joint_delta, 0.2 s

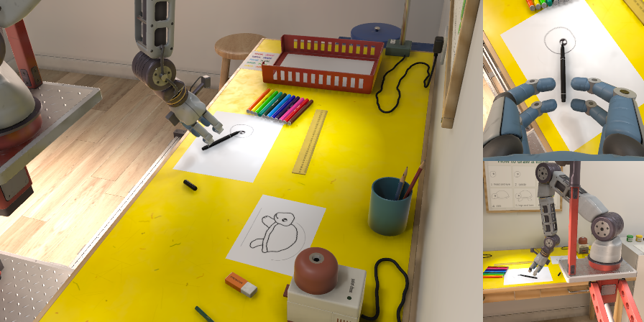R joints -44 52 138 -11 -39 86, 557 334 44, 26 42 -87, 85 -52 0, 20, tips 18 -18 131, 18 18 130, -18 18 130, -18 -18 130. Torso joints 470. Camera 1036 -663 732, -30 76 -58, 94 33 -6

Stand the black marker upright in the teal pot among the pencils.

R498529481504490498499t500500500i500500500m500500500r500501500
